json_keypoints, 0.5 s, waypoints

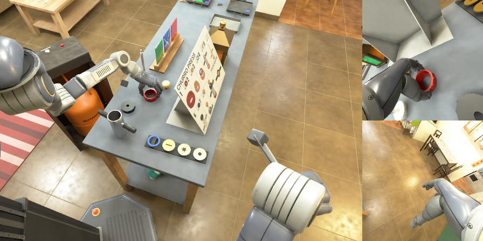R 582 -167 385, 0 0 -100, 100 0 0, 96, tips 15 -12 123, 24 105 124, 6 106 125, -10 40 66, -21 39 60. L 406 503 23, 0 0 -100, -95 32 0, 60, tips 15 -10 125, 24 -85 125, 6 -84 125, -10 -40 63, -21 -39 57. Base. Camera 309 -202 874, 19 50 -84, 95 -31 3
{"right": {"points": [582.1, -167.5, 505.4, 524.3, -167.5, 385.4, 640.3, -167.2, 385.5], "thumb": [15.1, -12.3, 123.0], "index": [23.9, 105.4, 124.4], "middle": [6.1, 106.3, 125.3], "ring": [-10.1, 39.8, 66.3], "little": [-21.4, 38.8, 59.6]}, "left": {"points": [406.6, 503.4, 142.6, 368.6, 515.9, 22.6, 444.3, 490.0, 22.6], "thumb": [15.3, -9.7, 124.5], "index": [23.7, -84.9, 125.5], "middle": [6.1, -84.4, 125.2], "ring": [-9.9, -40.1, 63.4], "little": [-21.1, -39.1, 57.2]}, "base": [0.0, 0.0, 0.000]}

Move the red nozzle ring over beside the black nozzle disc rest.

{"right": {"points": [582.2, -167.4, 505.4, 524.3, -167.4, 385.4, 640.3, -167.1, 385.5], "thumb": [14.9, -12.0, 123.1], "index": [23.6, 105.5, 124.3], "middle": [5.5, 106.3, 125.3], "ring": [-10.2, 40.0, 66.2], "little": [-21.0, 38.8, 59.9]}, "left": {"points": [393.4, 469.3, 174.1, 363.4, 482.0, 54.2, 422.8, 455.5, 54.1], "thumb": [16.2, -30.2, 122.0], "index": [22.8, -74.4, 124.4], "middle": [6.1, -72.5, 123.3], "ring": [-9.8, -40.5, 58.2], "little": [-20.9, -39.8, 53.2]}, "base": [0.1, -0.2, 0.000]}
